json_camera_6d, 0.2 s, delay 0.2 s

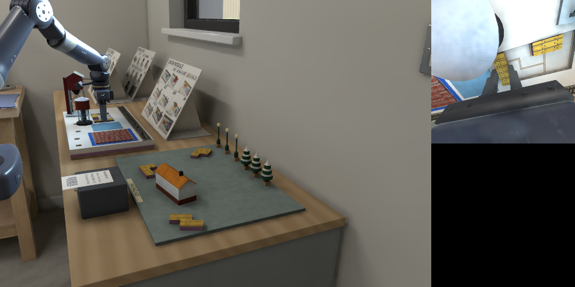R -462 -107 1496, -1 94 33, -41 -30 86, 24. Base. Camera 452, 1 -94 -33
{"arm": {"position": [-0.462, -0.107, 1.496], "rotation": [-0.914, 0.124, -0.387, -0.406, -0.304, 0.862], "gripper": 0.024}, "base": [0.000, 0.000, 0.000]}

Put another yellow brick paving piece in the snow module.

{"arm": {"position": [-0.463, -0.105, 1.497], "rotation": [-0.914, 0.125, -0.387, -0.406, -0.304, 0.862], "gripper": 0.039}, "base": [0.000, 0.000, 0.000]}
